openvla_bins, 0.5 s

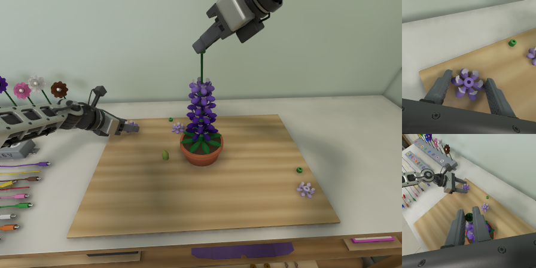R 3 -179 389, -63 23 74, 53 -57 63, 14. L -252 -31 683, 43 9 90, 82 38 -43, 57. Base. Head -11 42. Camera 460, 0 -74 -67

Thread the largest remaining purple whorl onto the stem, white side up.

128 163 159 128 128 128 29 128 128 128 128 128 128 119 128 128 128 128 128
